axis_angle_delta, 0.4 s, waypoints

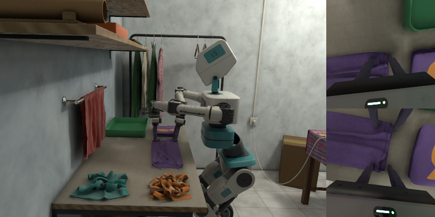R 318 -139 740, 20 9 -97, 6 -99 -8, 54. L 462 -128 741, -2 6 -100, 4 -100 -6, 56. Base. Camera 407 1674 1349, 0 -98 -20, -100 -1 3

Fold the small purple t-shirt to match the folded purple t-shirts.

right position: 0.0 0.0 -0.3; rotation: -0.75 0.36 -0.56 0.1
left position: 0.0 0.0 -0.4; rotation: -0.92 0.40 0.01 0.6
base: 0.0 0.0 0.0
